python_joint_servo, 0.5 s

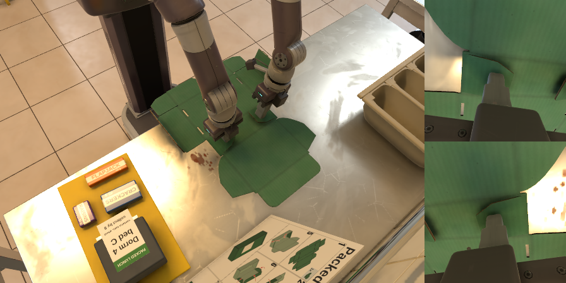R joints -10 71 4 74 19 31 -7, 535 -64 25, -1 17 -99, 1 -99 -17, 0. L joints -9 68 9 73 19 30 -7, 533 75 24, 0 -17 -99, 1 -99 17, 0. Torso joints 836. Base. Camera 839 -371 776, -36 31 -88, 60 80 4
right.servo_j([-0.183, 1.232, 0.071, 1.299, 0.335, 0.535, -0.118])
right.gripper.move(0.000)
left.servo_j([-0.159, 1.183, 0.157, 1.270, 0.340, 0.530, -0.124])
left.gripper.move(0.000)
torso.move(0.836)
base.move(0.000, 0.000, 0.000)

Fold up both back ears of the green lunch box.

right.servo_j([-0.100, 1.061, 0.057, 1.397, 0.094, 0.547, 0.007])
left.servo_j([-0.074, 1.017, 0.137, 1.363, 0.102, 0.552, -0.004])
